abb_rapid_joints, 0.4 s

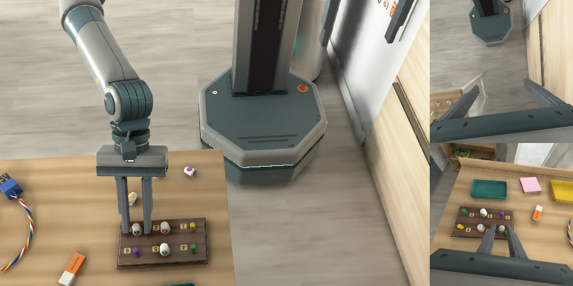R joints 84 46 -92 72 68 -56 -142, 847 -420 34, 54 -5 -84, -8 -100 0, 31. L joints 97 21 -71 100 101 -110 83, 556 51 249, 0 0 -100, 0 100 0, 128. Torso joints 634. Camera 1224 -287 797, -60 4 -80, 6 100 0
T_ROB_R: MoveAbsJ [84.4,46.1,-92.0,72.2,68.1,-55.6,-141.8], vmax, fine, tool0;
T_ROB_R: g_MoveTo 31.2;
T_ROB_L: MoveAbsJ [97.3,20.5,-71.3,100.0,100.9,-109.5,82.5], vmax, fine, tool0;
T_ROB_L: g_MoveTo 128.0;
Set_torso [633.9];

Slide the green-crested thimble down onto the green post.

T_ROB_R: MoveAbsJ [87.6,42.5,-91.0,69.4,69.2,-60.2,-141.1], vmax, fine, tool0;
T_ROB_L: MoveAbsJ [97.3,20.6,-71.3,100.0,100.8,-109.5,82.5], vmax, fine, tool0;
